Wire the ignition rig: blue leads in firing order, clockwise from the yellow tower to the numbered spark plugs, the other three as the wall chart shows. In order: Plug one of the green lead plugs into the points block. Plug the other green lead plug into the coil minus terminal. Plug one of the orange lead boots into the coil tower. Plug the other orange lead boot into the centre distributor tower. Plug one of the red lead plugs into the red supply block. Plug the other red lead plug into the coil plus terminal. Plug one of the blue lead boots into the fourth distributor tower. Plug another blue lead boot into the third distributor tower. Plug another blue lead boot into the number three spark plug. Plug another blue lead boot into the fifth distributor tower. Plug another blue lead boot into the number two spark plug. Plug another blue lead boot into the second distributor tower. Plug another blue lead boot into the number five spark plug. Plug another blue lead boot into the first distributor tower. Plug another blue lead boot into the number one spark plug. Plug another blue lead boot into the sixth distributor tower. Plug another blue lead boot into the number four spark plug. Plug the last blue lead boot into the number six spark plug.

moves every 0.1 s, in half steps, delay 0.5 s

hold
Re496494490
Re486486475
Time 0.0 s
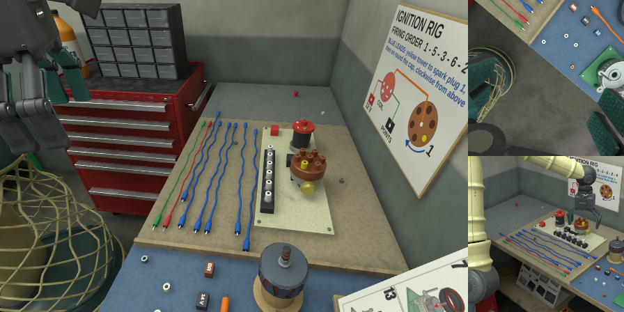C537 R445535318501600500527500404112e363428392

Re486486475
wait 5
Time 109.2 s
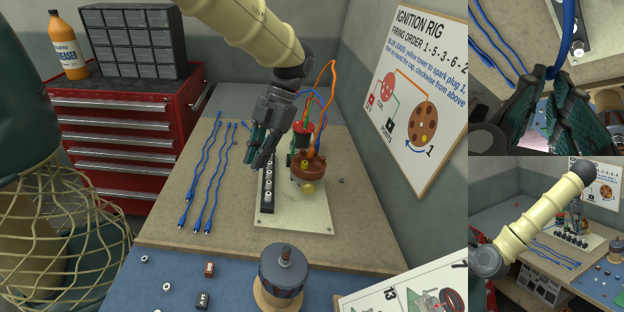C537 R512588367471592474565499424013e445476322

R517478525511528475500
R520476525510528473500
R521478524510526473500e477476494
R524476527508526472500e479472501
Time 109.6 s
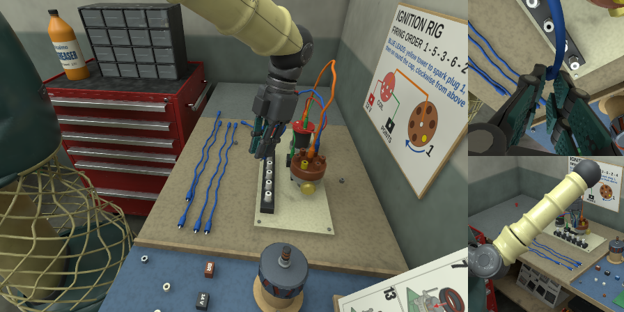C537 R516584373482598490547500412013e440474315

R527474527506526472500e480466517
R528472528504524470500
R530472530504524470500
R534472528501524470500
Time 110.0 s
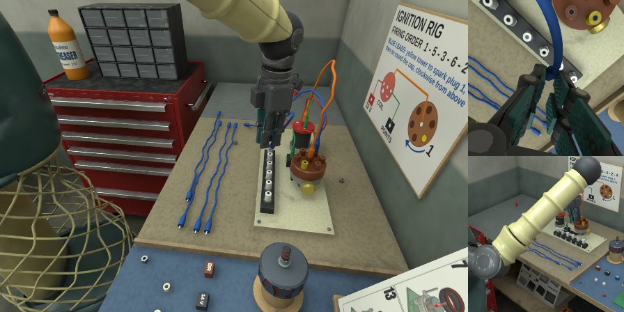C537 R520580378500600500528499404013e435469312

R540476525500524469500
R548486523499524470500e496456592
R552500518499524473500e506470599
R541518510499516482500e511488579
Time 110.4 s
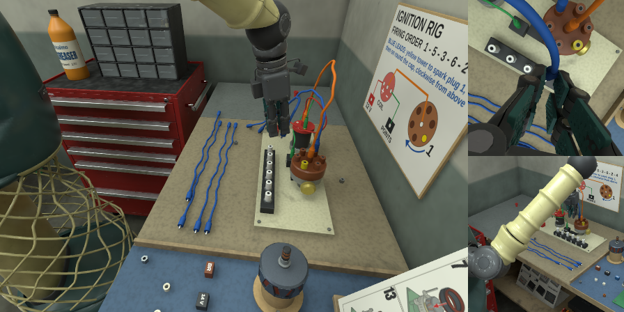C537 R526575384522598502510500400013e431462316

R524526501499506490500
R508518497499502496500
hold
hold
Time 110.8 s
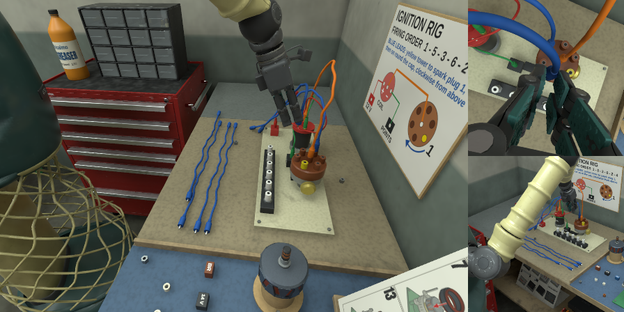C537 R535571389541591497491500400013e429452332

hold
R500500500
hold
R501500501
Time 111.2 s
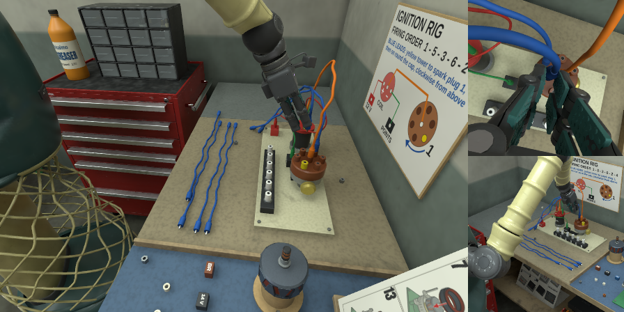C537 R540575389547588494486500401013e431451343

hold
hold
hold
hold
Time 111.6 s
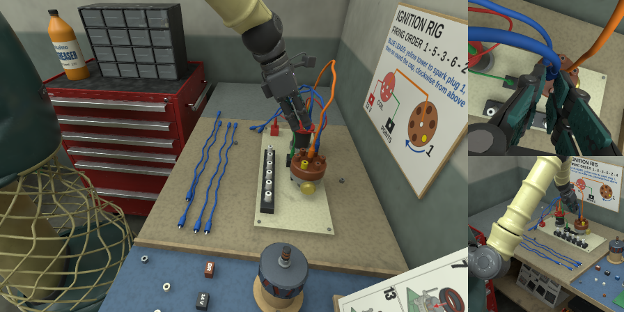C537 R540575389547588493486500401013e431451344

hold
hold
hold
R499518501
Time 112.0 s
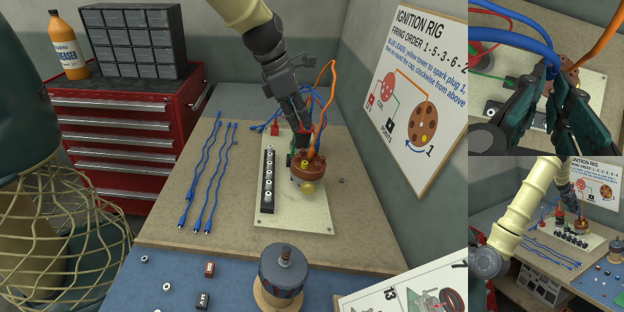C537 R540575390547588493486500401013e432451344

R499538501501500501500
R500552500e521520513
R500552500e521520516
R499542501e517516517
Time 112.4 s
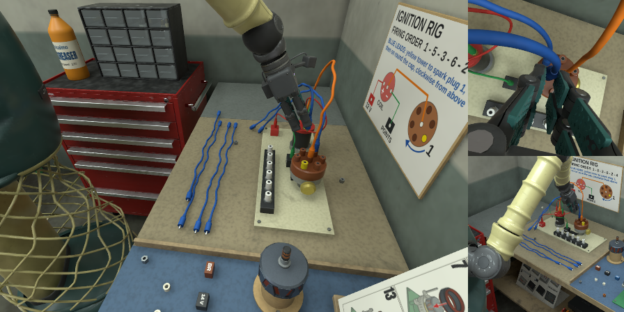C537 R540575390547588493486500401013e432451344

R497532503
R499524501
R500518500
R500518500
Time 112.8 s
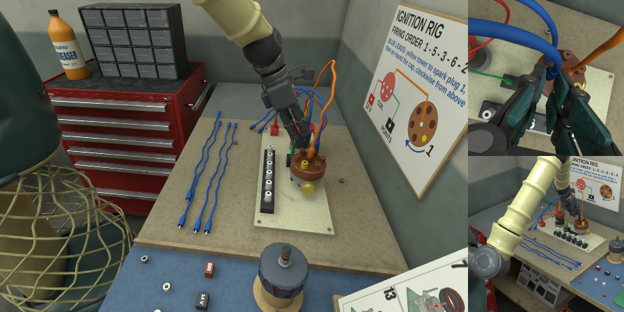C537 R540584390546588494486500401013e434454346

R500522500
R501526499
R503530500
hold
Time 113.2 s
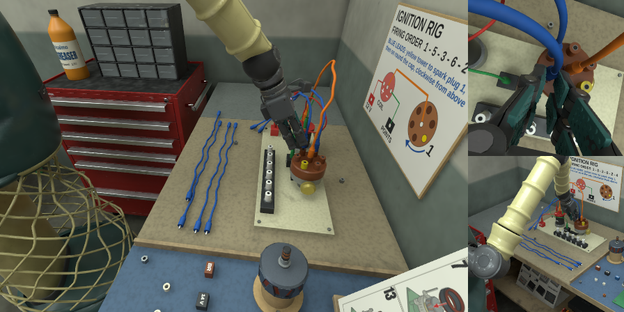C537 R540590390546588494486501401013e437457350

hold
R501520499
hold
R500508500
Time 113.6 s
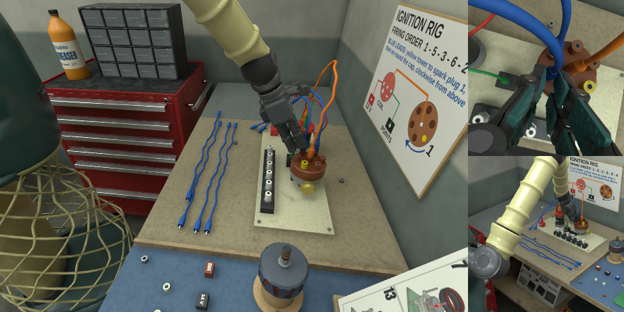C537 R540593390548588494486501401013e438457353

R499498501
R499496501
hold
hold
R499498501500500500510
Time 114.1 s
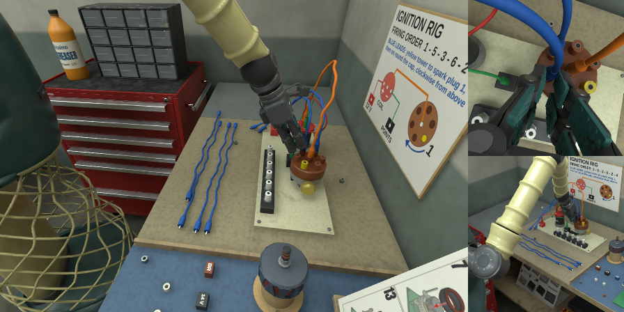C537 R540593390548587494486501401013e438457355

R497498500500500500506
hold
hold
R492492503
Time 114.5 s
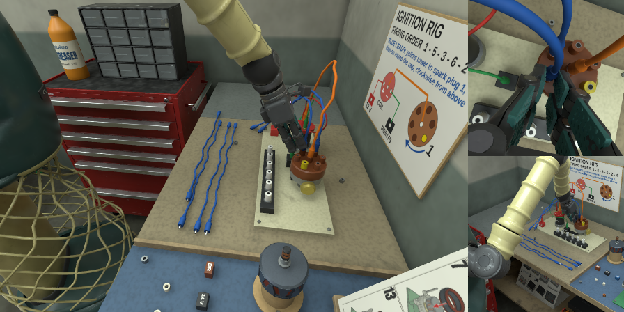C537 R540593390546588494486501401013e438457352

R476480504e482480490
R458466514501502504500
R442456530503506511500
R442464552503510523500
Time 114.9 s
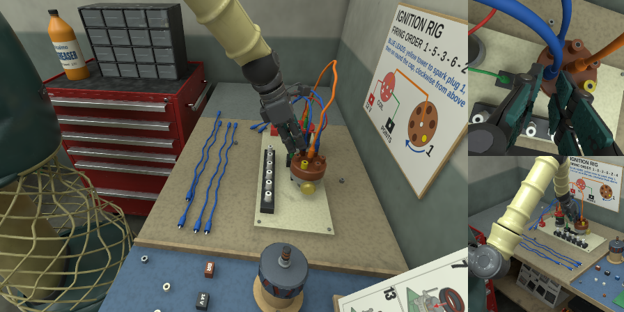C537 R540592390547588494486501401019e438457352

R452484579506512531500e517522480
R466504596507514535506e540544497
R476514603509516537500e551554517
R478516608510516535514e552556532
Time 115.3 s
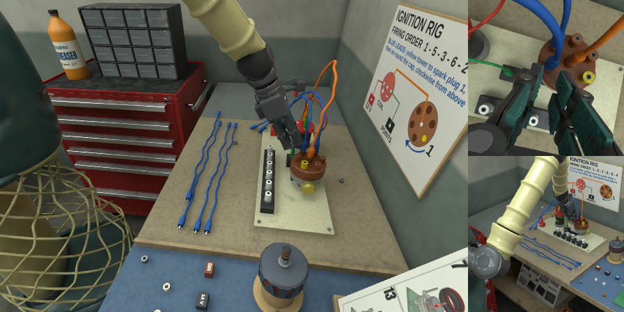C537 R535589391546589494485501401019e435453350

R479514609511518534500e548556540
R479514609513518533509e548560542
R482516606513520533500e545560542
R482516606514520531507e542562542
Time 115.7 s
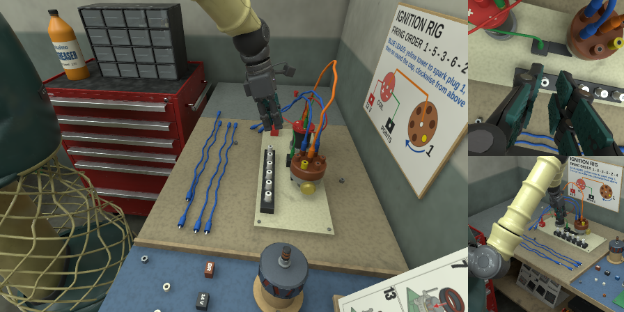C537 R525584406527596495477501403020e436456348

R482516603516518530500e540564540
R480516599517518531500e538568535
R482520598518518532500e537570534
R482534586518516527500e535572527
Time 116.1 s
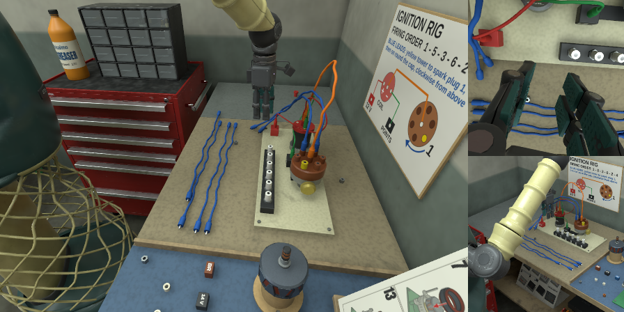C537 R520587429502600500464501407043e446467356

R482554569516514521500
R483558548511510514500
R489546525507504507500
R492526511504502504500
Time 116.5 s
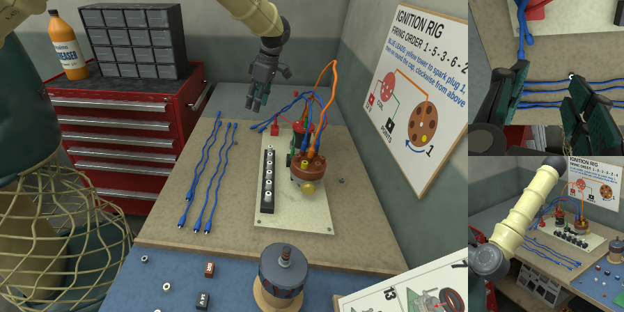C537 R516590451480597511451500413050e455480365

R494510503
hold
R500500500
hold
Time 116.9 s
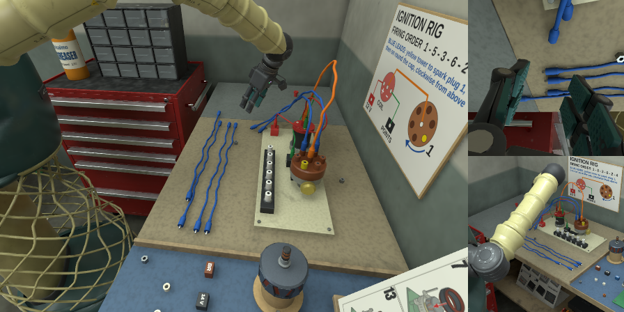C537 R513600465466591523443500418050e461494371

R500510500499496496471
R499528499494490489500
R499542499491488486500
R500550497490486484500
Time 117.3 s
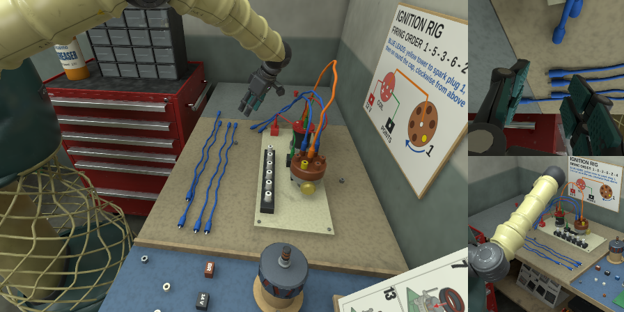C537 R512603467464590525442500418050e462497371

R504546493493488487500e503510520
R508534494496494493500e504516507
R514524491
R513520493
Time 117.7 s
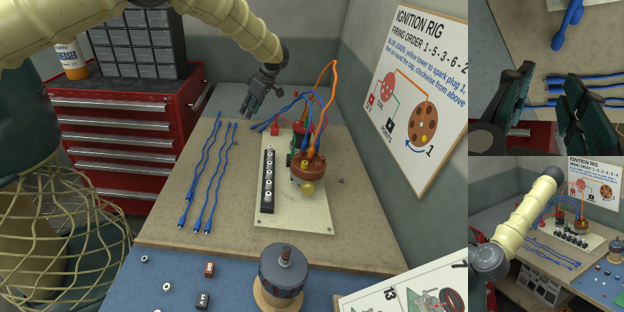C537 R512607467468592521446501416026e462496373

R508514494
hold
R500500500
R499498501500500500479
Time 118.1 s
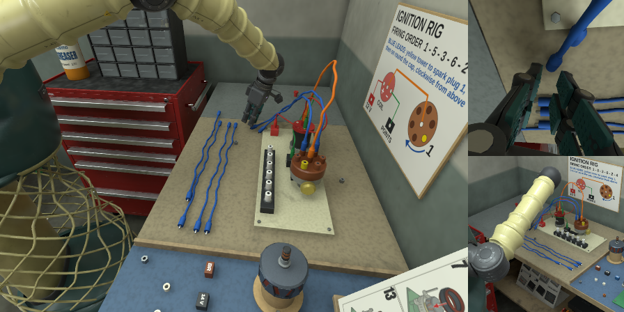C537 R513615466473595515452501412021e462499377

hold
hold
R500500500
hold
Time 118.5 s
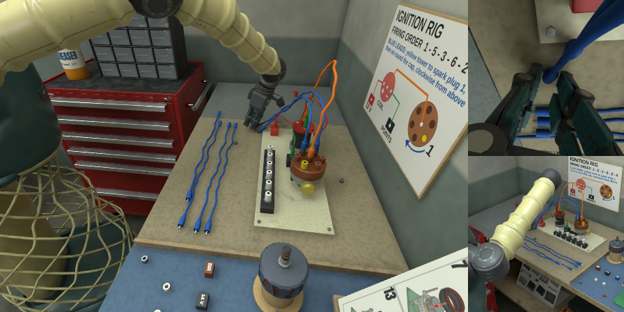C537 R515619464474595515452501412021e463501378

hold
R494478503
R492456503500498497500
R493430487497490492500
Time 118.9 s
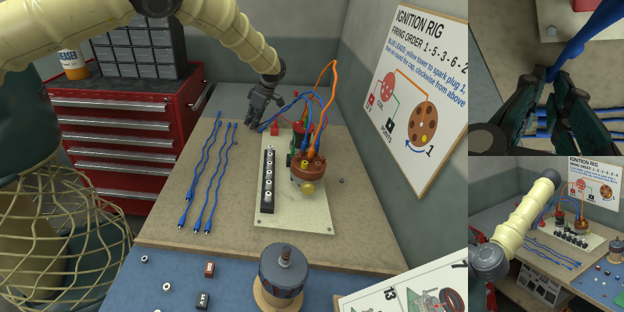C537 R515619464473595515452501412013e463501378

R494416466493484487500e472426477
R497412446490480482500e465416465
R497420432490476479500
R497426424490474479500
R496430417491472477500
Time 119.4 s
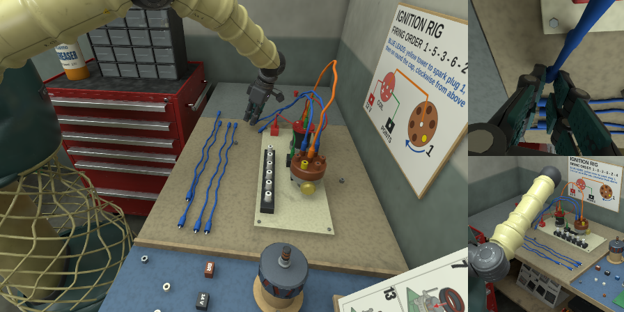C537 R514613464475596515453501412013e462497377

R494436412493472476500e452424432
R494440409494474475500e449430427
R494450404494478472500e443432429
R493458402494480472500e439436431
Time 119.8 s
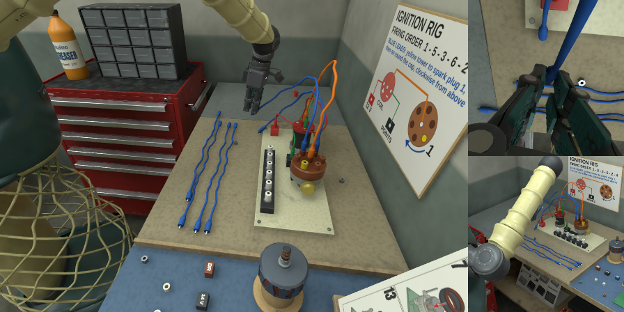C537 R513595452488599506468502405013e455480370

R493470400496482470500e436440434
R494482398497484469500e435444444
R497498401499484467500e438450458
R501508408500484466500e443454477
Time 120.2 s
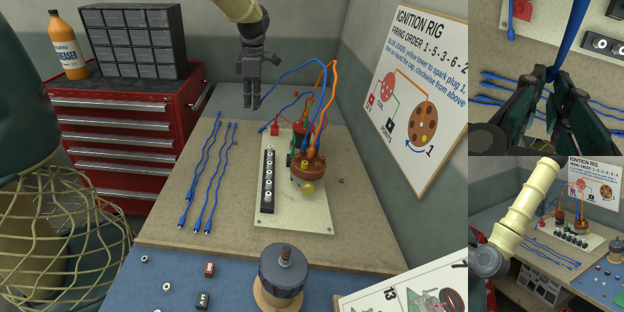C537 R512582433506600501488502401013e444464356

R504520422501484470500
R507528434501484473500
R514534449501484476500e485472564
R520536469501486482500e511504520
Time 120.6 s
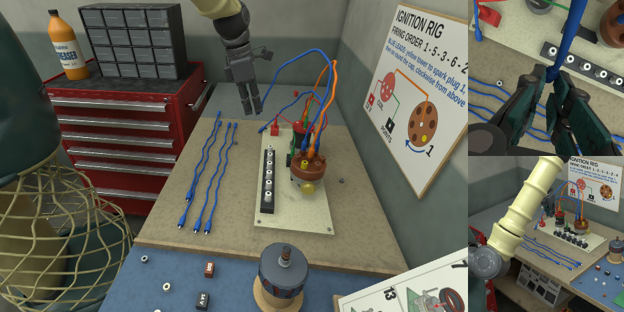C537 R511576411529596502501501400013e431451341

R525540477501490487500e532540450
R525540480503492489500e539556421
R523536489
R513526501501498496500
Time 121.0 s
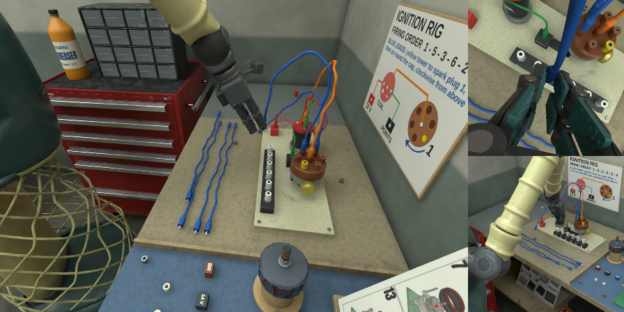C537 R513581394548587508514501401013e421442341

hold
R499500504
hold
hold
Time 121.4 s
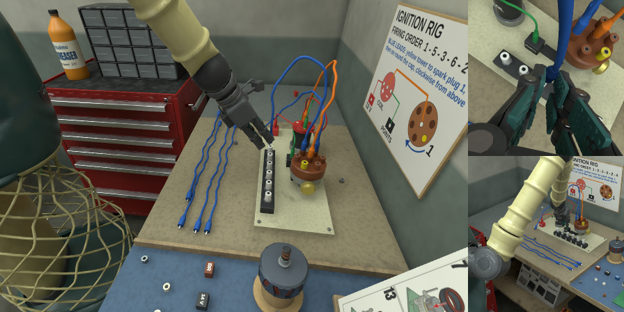C537 R518590389555582513522501402013e426448336

hold
hold
hold
R500522500
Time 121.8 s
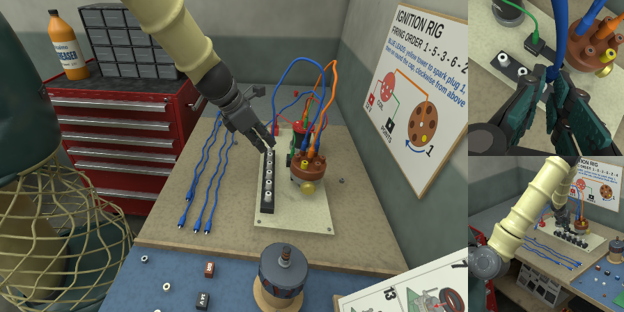C537 R519592390556581514522501402013e429453331

R500544500
R501552501
R500546500e528540480
R497532500e520530489
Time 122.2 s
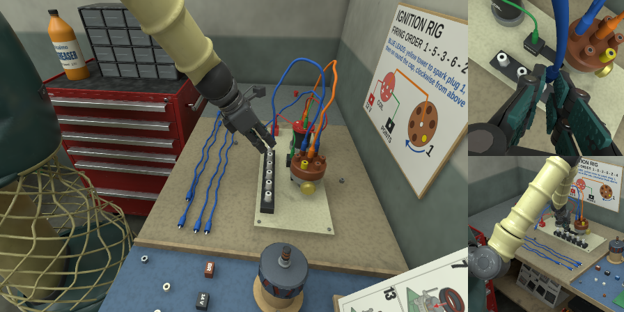C537 R519592390556582514522501402013e429453331

R497522503500500500500e514524489
R499522501
R501522501
R501526501
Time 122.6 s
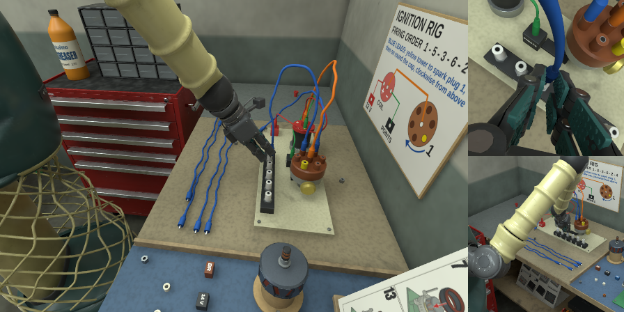C537 R519601390556582513522501402013e434460326

R504530501
R504526501
hold
hold
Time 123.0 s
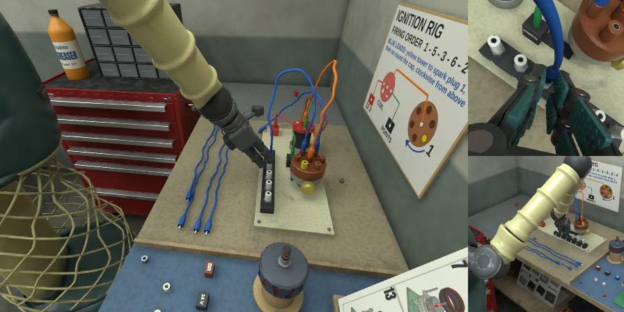C537 R519606390557581513522501402013e438465324

R501510501
R500498503
R500496503
hold
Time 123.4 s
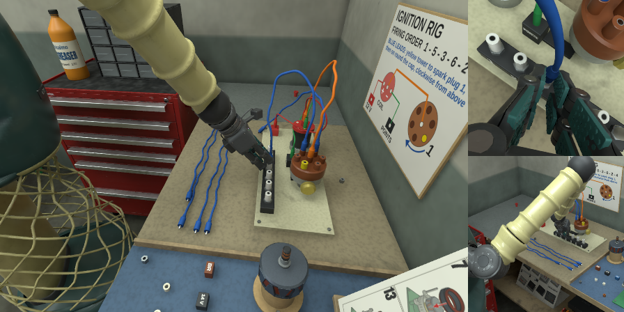C537 R519607390558580514522501402013e439469320

hold
hold
hold
R500498503500500500510
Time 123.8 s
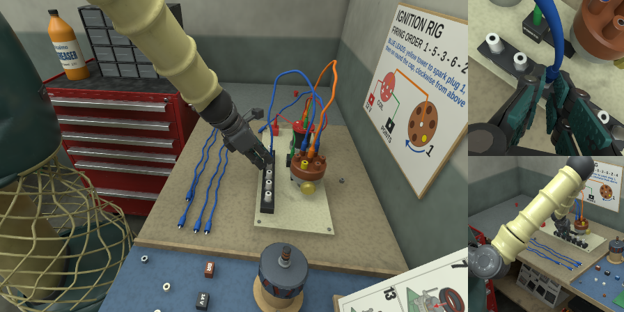C537 R519607390556582513522501402013e439468322

R500498503500500500506
hold
hold
R492494497
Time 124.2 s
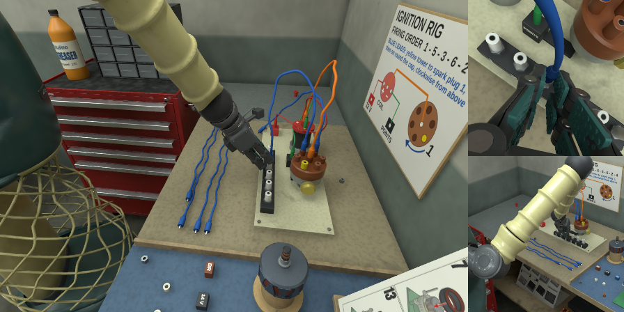C537 R519607390556582513522501402013e439467324

R477482497
R463470492497498500500e470466496
R448460485490496499500e459444513
R445462479480494500500e456432541
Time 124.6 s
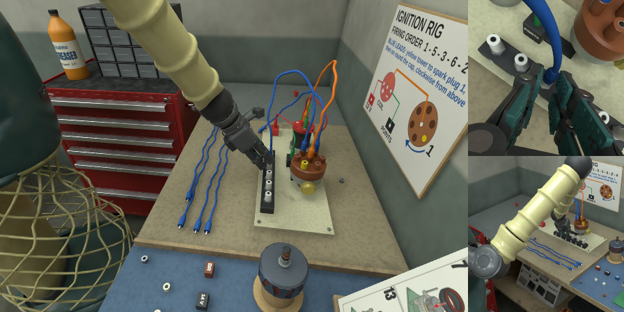C537 R519607390556582513522501402019e439466324

R455474475472490503500e463430576
R467486473466488503500e473436606
R474494472463488503500e476444623
R477496472463490506500e478454633
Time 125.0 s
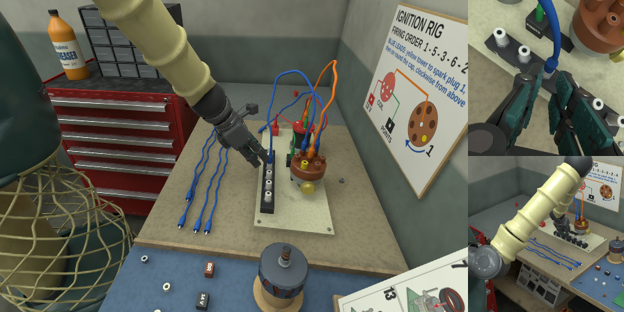C537 R513603388556582513523499403019e435463322

R477498472463490509500e479462640
R479498473465488510503e479470646
R479498473465488510500e476482651
R480498475465488513503e473492654
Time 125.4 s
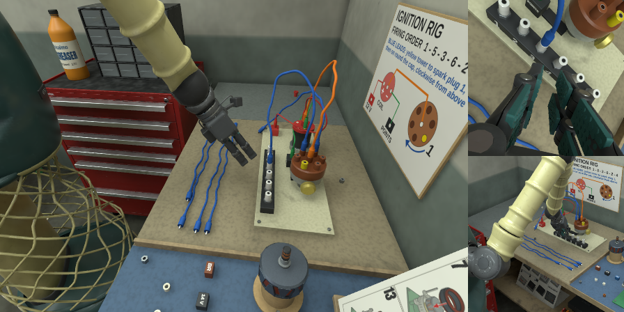C537 R504598383555584500530480407019e427449335

R480498475466488514500e473504654
R483498475466488514504e475512644
R483498475467488516500e480518616
R483498477468490518503e492514565
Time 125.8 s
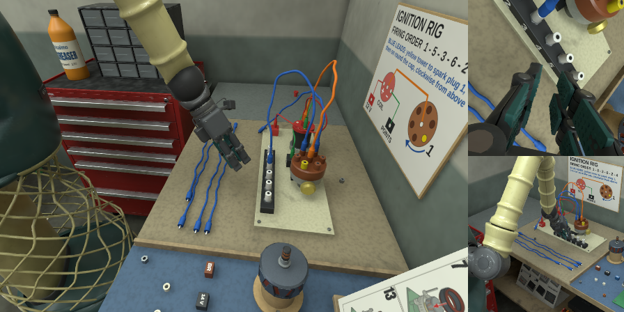C537 R500598377551584483540459418022e423441362

R484498479469490520500e504508516
R484500479470488521504e514506486
R486500480472488523500
R486500483473490524504
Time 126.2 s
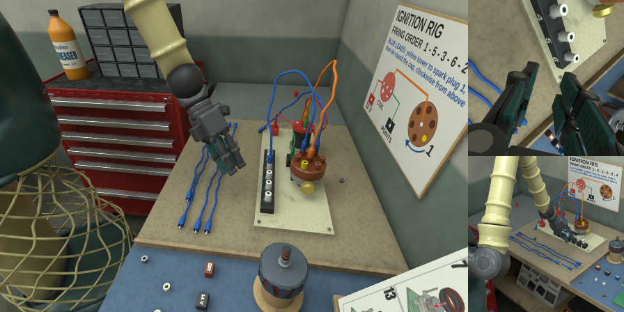C537 R496597371545583467552445434029e417441392

R487500484475490525500
R487500482475492525503
R487502482475494525500
R489502483475494528504e527520490
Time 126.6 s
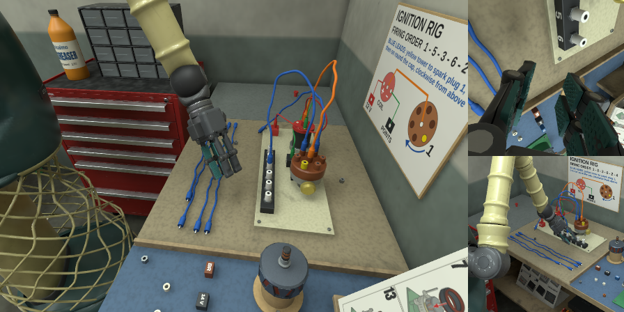C537 R492597367537580452565441452036e417443398

R490500482475494528500e528522489
R489500480477494528500
R490502482477496528500
R490500484477498528500
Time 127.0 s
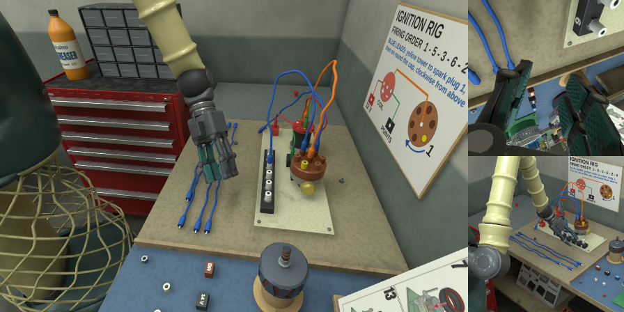C537 R489597363526575439579447468044e421445394

R491502486479498530500
R490502484480498531503
R489506486480500531500e534538503
R490514487480502531500e537544503
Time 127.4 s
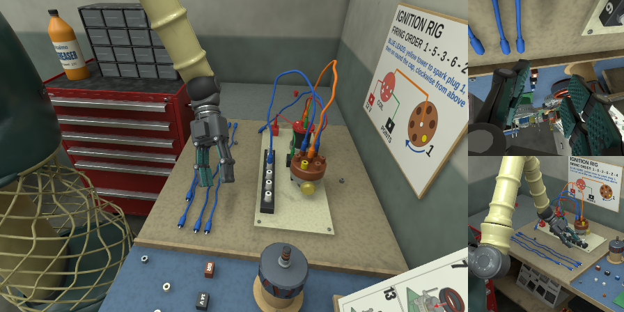C537 R487597359513568428590461480048e427449392

R489528486483502531500e542552506
R490536484487500527500e540550506
R491534486493500516500e530540504
R496524490e517526503
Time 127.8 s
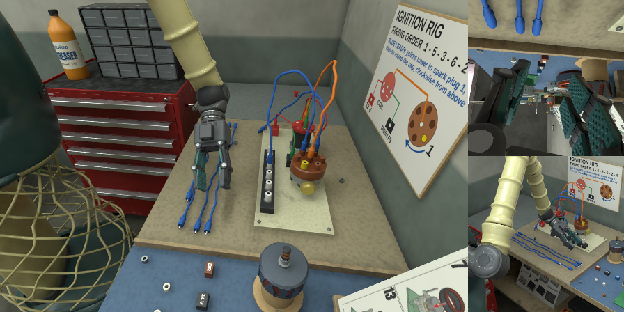C537 R485598355500557418597480486051e433455393

R496510496e507510501
R497502500500500500500
hold
R500500500
